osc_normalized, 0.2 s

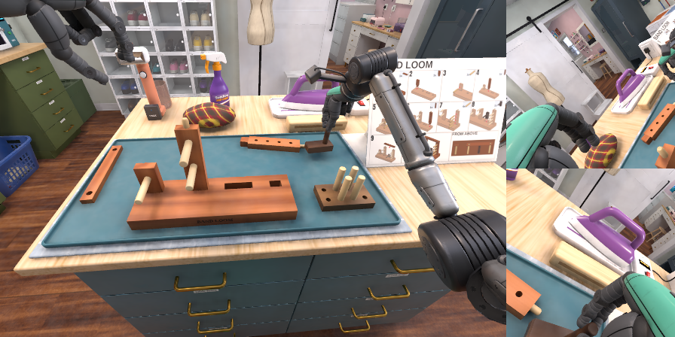R 679 -256 112, 6 -1 -100, 99 -14 6, 5, tips 16 36 124, 23 54 125, 6 57 125, -10 41 58, -22 41 52. L 518 184 320, 34 -24 -91, -75 51 -42, 37, tips 15 -21 124, 23 -72 126, 7 -73 125, -10 -40 66, -21 -39 60. Base. Head -4 33. Camera 144 -6 418, 76 -6 -65, -7 -100 1

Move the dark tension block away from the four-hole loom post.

[-0.192, 0.141, -0.013, 0.000, 0.000, 0.000, 1.00, 0.000, 0.007, -0.007, 0.000, 0.000, 0.000, 0.000, 0.000, 0.000, 0.001, 0.004, -0.008, 0.000, 0.000, 0.000, 0.000, 0.000, 0.000, 0.000, 0.000, 0.000, 0.22, 0.000, 0.000, 0.000, 0.000, 0.000, 0.000, 0.000, 0.000, 0.000, 0.000, 0.000, 0.000, 0.000, 0.000, 0.000, 0.000, 0.000, 0.000, 0.000, 0.000]
